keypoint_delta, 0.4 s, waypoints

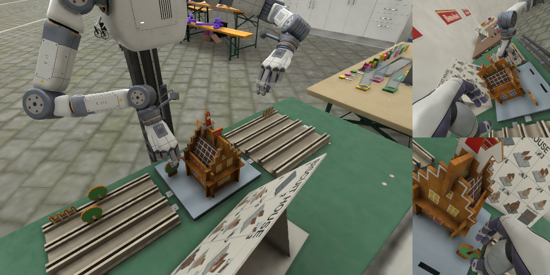R -142 511 533, -6 99 10, 60 11 -79, 32, tips 15 23 124, 24 70 126, 6 70 125, -10 40 66, -21 39 59. L 189 344 681, -14 97 -18, 61 23 76, 31, tips 15 -24 124, 24 -70 125, 7 -70 125, -10 -40 66, -21 -39 60. Base. Camera 618, -2 63 78, 100 4 0

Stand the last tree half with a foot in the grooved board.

R500513500505501493494499508t500504501i500494500m500495500r500500499l499500500 L500500500503502504498499497t500500500i500499500r500500499l499500500 B500500500
